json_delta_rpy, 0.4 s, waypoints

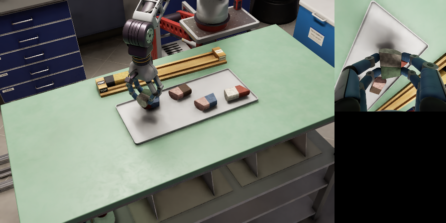R 772 -529 99, 0 0 -100, -80 -60 0, 42, tips 18 -28 146, 18 30 146, -18 30 146, -18 -28 146. Camera 1713 -820 945, -68 26 -69, 40 91 -4

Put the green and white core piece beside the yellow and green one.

{"arm": {"position": {"x": -55.1, "y": 20.7, "z": 0.9}, "rotation": {"roll": -0.2, "pitch": -0.1, "yaw": 37.4}, "grip": 0.21, "thumb": {"thumb_x": 0.0, "thumb_y": 13.7, "thumb_z": -4.0}, "index": {"index_x": 0.0, "index_y": -20.4, "index_z": -6.0}, "middle": {"middle_x": 0.0, "middle_y": -20.0, "middle_z": -6.0}, "ring": {"ring_x": 0.0, "ring_y": 19.7, "ring_z": -6.1}}}
